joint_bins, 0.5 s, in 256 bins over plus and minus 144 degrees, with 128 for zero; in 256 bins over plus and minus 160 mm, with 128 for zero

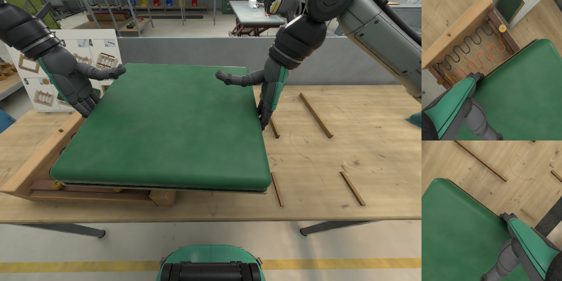R joints 90 45 -57 113 96 -96 158, 487 -54 193, 6 83 -56, 1 -56 -83, 96, tips 15 -36 106, 21 130 106, 4 130 108, -13 131 104, -31 125 83. L joints 141 70 -116 106 120 -84 123, 497 221 201, -1 -83 -56, -4 -56 83, 96, tips 15 36 106, 21 -129 107, 4 -130 109, -13 -130 104, -30 -124 84. Torso joints 175. Base. Head 0 38. Camera 195 0 412, 63 0 -78, 0 -100 0

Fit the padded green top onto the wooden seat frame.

128 128 128 128 128 128 128 255 128 128 128 128 128 128 128 128 128 128 128 128 128 128 128 128 128 128 128 128 128 128 255 128 128 128 128 127 128 128 128 128 128 128 128 128 128 128 128 128 135 128 128 128
